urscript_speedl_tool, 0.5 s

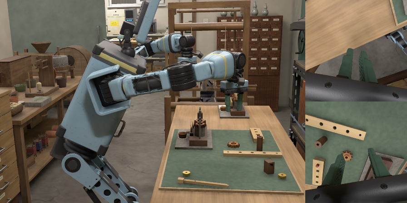R 338 440 1636, 0 100 0, -93 0 -36, 46. L 188 408 2212, 0 100 0, -73 0 -69, 14. Base. Camera 671, -1 24 97, 100 3 0

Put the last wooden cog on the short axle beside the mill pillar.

speedl(in_tool([0.000, 0.000, 0.000, 0.00, 0.00, 0.00]), a=5) # right
rq_move(148) # right
speedl(in_tool([0.000, 0.000, 0.000, 0.00, 0.00, 0.00]), a=5) # left
rq_move(224) # left
set_base([-0.025, -0.111, 0.396])
